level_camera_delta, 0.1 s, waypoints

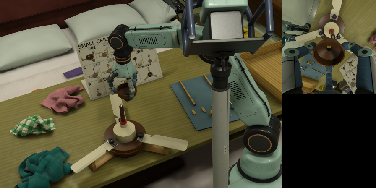R -114 974 1163, 0 100 1, -43 0 90, 77, tips 0 -46 146, 40 23 146, -41 23 146. Base. Camera 1290, -4 65 76, 100 6 0

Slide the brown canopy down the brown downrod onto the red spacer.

R473502487500486500486t500508499i489495498m512493498 B500500500
